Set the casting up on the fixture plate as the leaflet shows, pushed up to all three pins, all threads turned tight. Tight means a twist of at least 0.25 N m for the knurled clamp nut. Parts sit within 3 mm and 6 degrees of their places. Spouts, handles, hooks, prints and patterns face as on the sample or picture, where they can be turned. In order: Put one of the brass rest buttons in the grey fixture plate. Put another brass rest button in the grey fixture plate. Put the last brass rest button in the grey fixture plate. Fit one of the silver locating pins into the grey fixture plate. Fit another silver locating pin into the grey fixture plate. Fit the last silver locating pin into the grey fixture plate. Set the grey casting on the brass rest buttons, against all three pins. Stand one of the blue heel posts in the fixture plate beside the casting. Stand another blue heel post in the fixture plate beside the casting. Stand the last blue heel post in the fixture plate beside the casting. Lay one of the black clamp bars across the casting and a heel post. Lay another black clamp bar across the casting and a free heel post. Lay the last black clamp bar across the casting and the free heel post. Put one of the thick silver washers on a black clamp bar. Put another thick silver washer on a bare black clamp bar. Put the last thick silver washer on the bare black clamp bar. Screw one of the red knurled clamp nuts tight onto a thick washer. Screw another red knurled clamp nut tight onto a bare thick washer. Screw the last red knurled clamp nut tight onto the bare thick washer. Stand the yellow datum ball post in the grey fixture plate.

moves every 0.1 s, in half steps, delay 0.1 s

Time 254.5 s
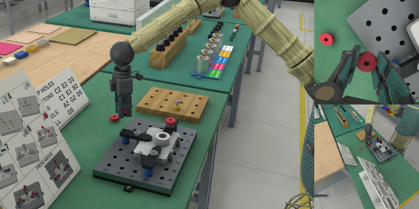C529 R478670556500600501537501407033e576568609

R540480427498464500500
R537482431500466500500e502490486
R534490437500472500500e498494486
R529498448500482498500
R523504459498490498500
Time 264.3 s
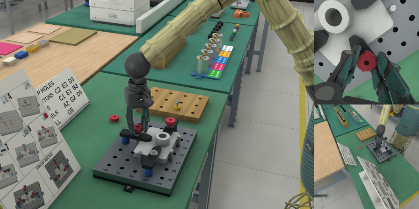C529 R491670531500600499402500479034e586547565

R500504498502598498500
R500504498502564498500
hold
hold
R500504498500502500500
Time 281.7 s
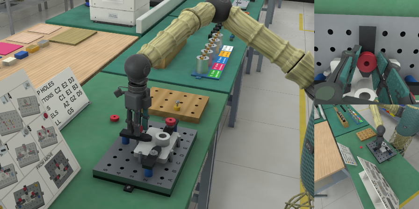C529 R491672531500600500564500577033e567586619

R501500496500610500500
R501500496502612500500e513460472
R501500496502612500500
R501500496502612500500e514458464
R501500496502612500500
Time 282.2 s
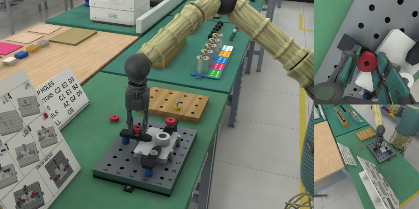C529 R491672531500600500599500485033e571576613

R501502496502612500500e515456456
R501502496502612500500
R501502496502612500500e517456446
R501502496502614500500
R501502496502612500500e518458438
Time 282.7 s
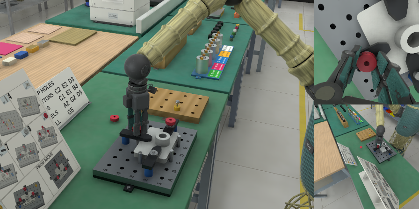C529 R491672531500600499538499407033e575565602

R501502496504612499500
R501502496504612499500e518462428
R501502496504612499500
R501502496504612499500
R501502496504612499500e522470414
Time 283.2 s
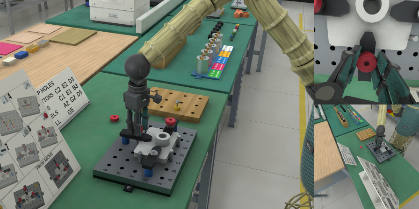C529 R491672531500600499439499420033e581554585

R501502496504612499500
R500502498502608498500
R500502498502576498500
R500502498502532498500
hold
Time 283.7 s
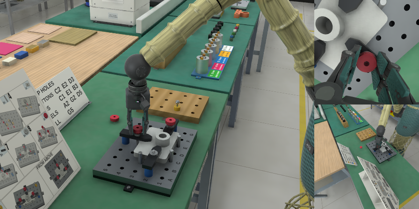C529 R491672531500600500400499491033e586548565

hold
R500500500500500500500
hold
hold
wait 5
R500500500500500500511
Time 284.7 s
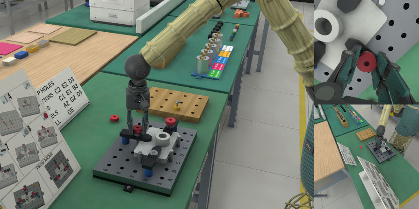C529 R491672531500600500400500492033e586547564

R500500500500502500500
R500500498
R500500498500502500500
hold
hold
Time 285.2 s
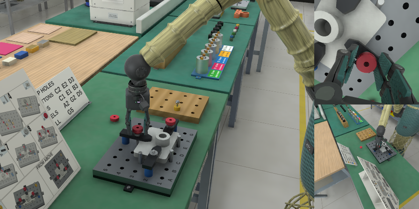C529 R491672530500600500400500493044e586547564

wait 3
R500492500
R500484500
R500474502
R499470506
R494474515500498498500
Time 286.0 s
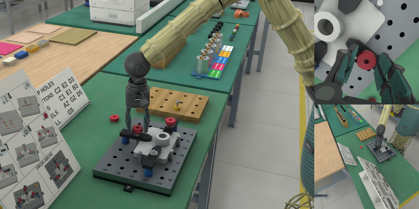C529 R491669531500600500400500493044e588546564

R488482526500494498510
R479492541500486500500
R473500552500478500500
R470508564500472500500e478522561
R466516572500466500500e475528569
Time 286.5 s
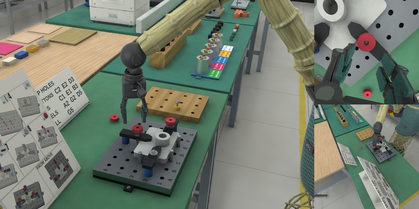C529 R487664539500600500401500483054e587547571

R463520577500464500500e473532569
R461522577500462500500e473536567
R461524577500462502500e476538565
R463528577500462500500e476542563
R464530575500464500500e476544561
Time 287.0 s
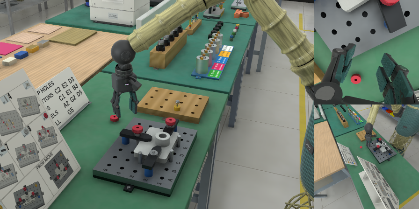C529 R477670560500600500413500451054e579556590

R464532573500464502500
R467532568500464502500
R470532562500468500500
R476534551502474500500
R480536539502482500500
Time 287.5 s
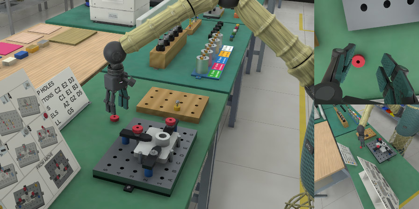C529 R468679580500600500434500425054e573569604

R486530526500490502500
R494528515500496502500
R499516506
R500506500e497506506
hold
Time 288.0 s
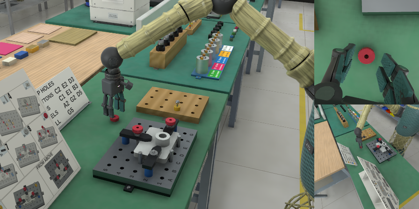C529 R465687587500600500441500419054e570575608

hold
R500506500
R500514500
R502524498
R502530500
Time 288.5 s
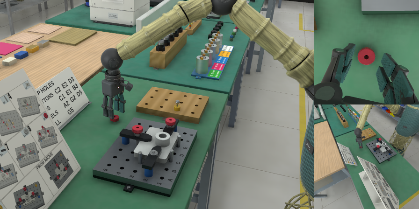C529 R464688587500600500441500419054e569576609

R500526500
R500518498
R500508498
hold
R500500500500500500474
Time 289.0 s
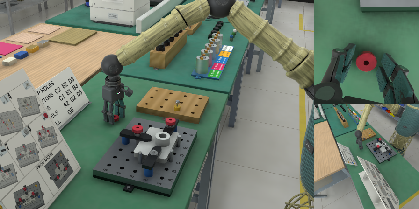C529 R464694587500600500441500419054e568578608

hold
hold
hold
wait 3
R502496498
R502492498
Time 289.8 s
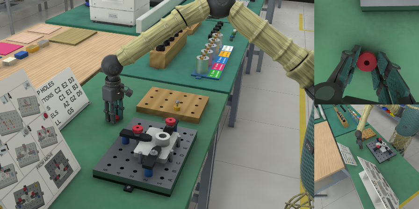C529 R464694587500600500441500419034e568578608

R503482496
R503472494500498500500
R504462488500496500500
R507460483500494500500
R512460478500490498500e514482502
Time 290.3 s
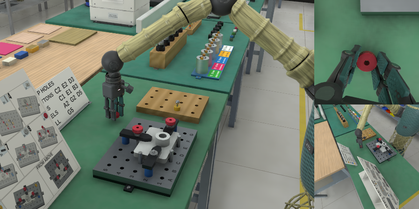C529 R465689586500600500442500419033e569575608

R514464474500486498500
R515462468500482500500
R518462460500478500500
R523462455500476500500
R526464449500474500500
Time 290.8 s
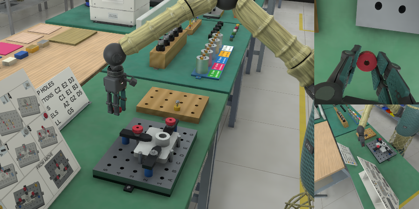C529 R469679578500600500454500411033e573569607

R529464442500470500500
R530466436498468500500e515480494
R533466432498468498500e513484496
R533470430500466498500e511484492
R536472427500464500500
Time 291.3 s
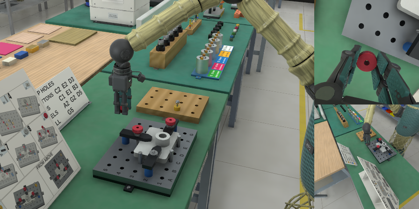C529 R477669562500600500481500402033e578563605

R537472423500464500500
R539472423500464500500
R539474423498464500500e506488485
R539478421498464498500e504494486
R539480421498464498500e501494482
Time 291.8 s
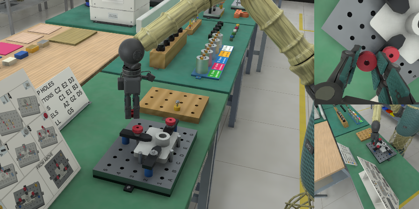C529 R487662541499600500515501401033e581558600

R536484425500466500500e499492480
R536486427500468500500
R533490434498470500500
R530494440498472500500
R527498444500474498500
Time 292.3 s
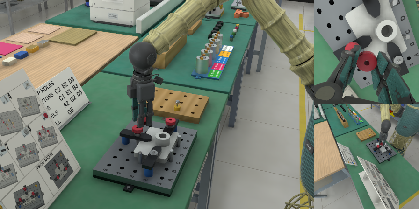C529 R497658521500600500545500411033e581556594

R527502446500476498500e491504482
R524508449498478500500e490508486
R523512455498480500500e492506485
R520516463500484500500e491506482
R515518468500488500500
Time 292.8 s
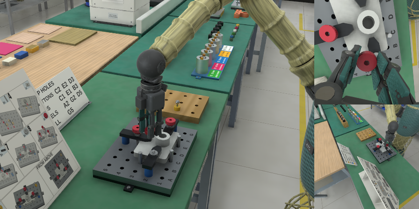C529 R503659507500600500564500423033e579557589

R512526476500492500500
R509530483
R506530489498498500500
R503526492
R502516498
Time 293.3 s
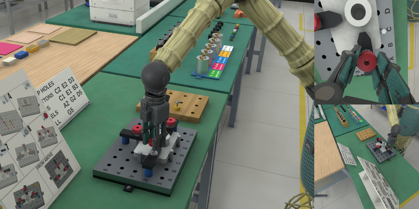C529 R506666501500600500569500428033e576558585

hold
hold
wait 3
R500498502
hold
hold
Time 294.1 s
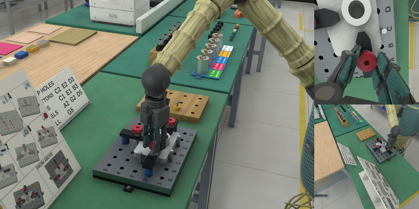C529 R507668501500600500569499428033e576559585

hold
R499500496
R497500495
R496502497502500500500
hold
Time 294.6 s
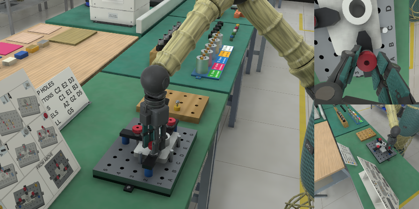C529 R506668500500600500569500428033e576559584

R500504498
R502506500
R500508500
R500506500500506500500
R500502498500540500500e508488485
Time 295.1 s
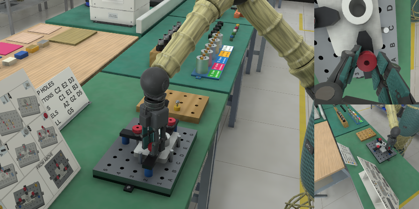C529 R506670500500600500569500427033e575560583

R500500500500578502500
R500500500502596502500
R500498500502600500500e531464444
R500498500502600500500
R500498500502600500500
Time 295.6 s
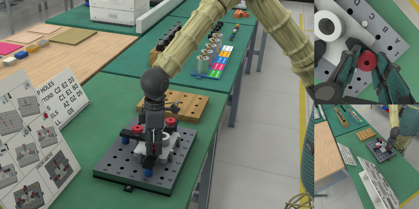C529 R506670500500600500499500400033e580553573

R500498498502600500500e534472428
R500498498502600500500
R500498498504600501500e534478424
R500498498504600501500
R500498498502598500500
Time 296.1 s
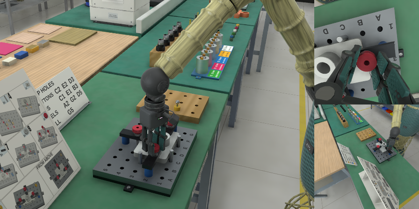C529 R506670501500600499419499442033e590545555

R500498498502598498500
R498498498502600498500e531498418
R498498498502592498500
R498498498502558498500
R498498498502520500500
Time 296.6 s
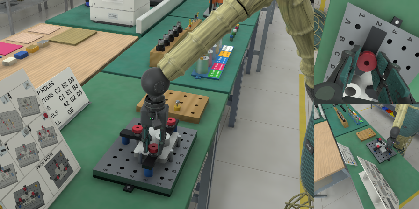C529 R506670501500600499403500525033e598543535

hold
hold
R498498498500506500510e497500508
R500498498e493500517
R500498498500466500500e483498542
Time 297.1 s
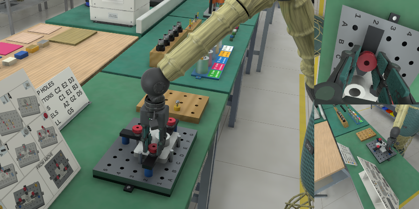C529 R506670500500600500405500532038e599543532

R502500500500420500500
R500500502498398500500
R500502500498394498500e462510585
R500500500500394498500
R500500500500394500500
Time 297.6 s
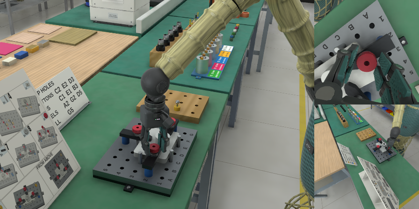C529 R506670500500600500410500456044e592544549

R502498498498396500500e463522581
R502498498498396500500
R500500502498396500500
R500500500498396498500e462538571
R500500498500396498500
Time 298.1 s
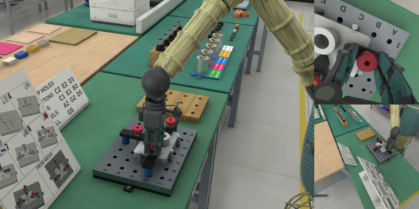C529 R506670501500600500487500401044e583550569

R498500500500394500500e466542563
R500500498498396500500
R502500498498396500500
R500500500500396500500e470544550
R500500498500396500500
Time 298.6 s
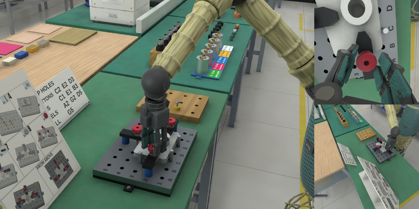C529 R506670500500600500576500434044e574561585

R500500500498394498500
R500500500500396498500e473548540
R500500500500396500500
R500500498498396500500
R500500498498396500500e479544529
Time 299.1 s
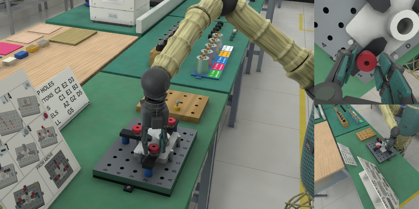C529 R506670501500600500596500527044e567573597

R500500500500396500500
R500502500500394500500e480544523
R500500498500396498500
R502500500500396498500e485542520
R502500500500400500487
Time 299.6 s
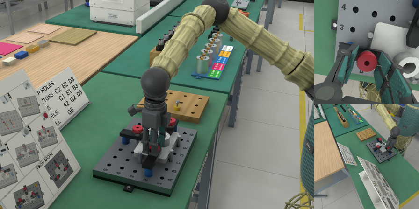C529 R506670500500600500531500595044e562584603

R500500500498432500500
R500498498500476500500
R500500498500534500500e503492496
R500500498500580500500
R500500498500602500500e513466484
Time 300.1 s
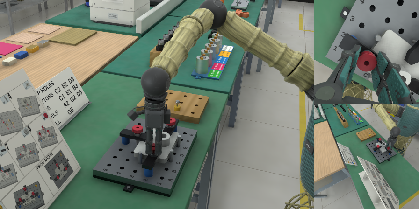C529 R506670501500600500511500599034e560589605

R500500498502604500500
R500500498502604500500e516460478
R500500498502604502500
R500500500502606500500e520458475
R500500498502604500500
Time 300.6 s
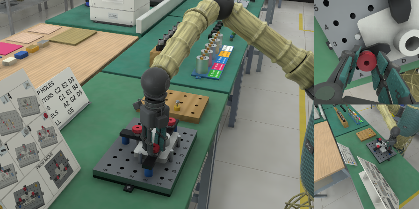C529 R506670501500600500589500546034e565578600

R500500498502606500500e521458467
R500502498502604500500
R500502498502606500500e524456461
R500502498502606500500
R500502498502604500500e528456454
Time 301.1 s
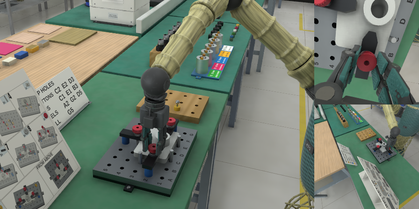C529 R506670501500600499587500451034e571567591

R500502498502602500500
R500502500502604500500e529458446
R500502500502604500500
R500502500502604500500e532460436
R500502500504604501500
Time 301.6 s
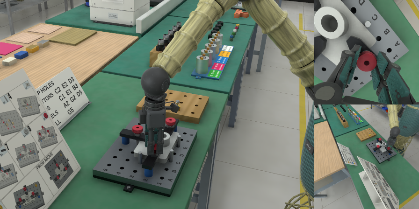C529 R506670501500600499508499400034e579555578

R500502500504604499500e532468428
R500502500504604499500
R502502500504604501500e535474422
R502502500504604501500
R500502500504604499500
